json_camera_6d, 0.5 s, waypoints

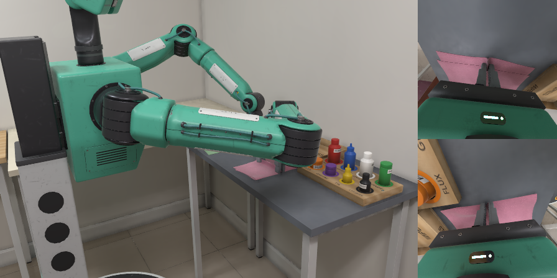R 245 103 1280, 1 92 40, -88 19 -43, 8. L 191 72 1369, 16 98 11, 88 -19 43, 6. Base. Camera 546, -5 -94 -33
{"right": {"position": [0.245, 0.103, 1.280], "rotation": [0.467, 0.348, -0.813, -0.884, 0.194, -0.425], "gripper": 0.008}, "left": {"position": [0.191, 0.072, 1.369], "rotation": [-0.446, -0.029, 0.895, 0.881, -0.190, 0.433], "gripper": 0.006}, "base": [0.000, 0.000, 0.000]}

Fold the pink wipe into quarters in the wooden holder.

{"right": {"position": [0.245, 0.097, 1.278], "rotation": [0.467, 0.348, -0.813, -0.884, 0.193, -0.426], "gripper": 0.006}, "left": {"position": [0.190, 0.067, 1.367], "rotation": [-0.446, -0.029, 0.894, 0.881, -0.190, 0.433], "gripper": 0.006}, "base": [0.000, 0.000, 0.000]}
